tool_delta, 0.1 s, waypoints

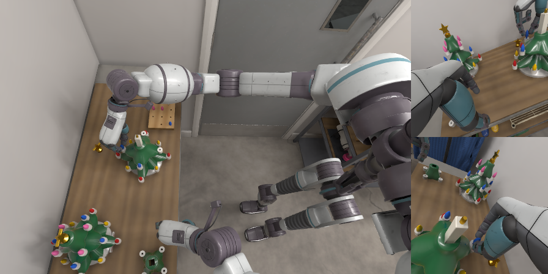R -242 830 376, 0 100 0, -47 0 -88, 0, tips 21 42 153, 25 70 155, 9 56 79. L -19 839 92, -1 97 24, 100 0 3, 35, tips 21 -20 153, 21 -97 155, 8 -54 93. Base. Camera 995, 9 88 46, 99 -10 0

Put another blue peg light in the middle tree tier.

R500500505499499501501t502511497i501491496m500500500 L500500500500500500501t500500500i500500500m500500499 B500500500
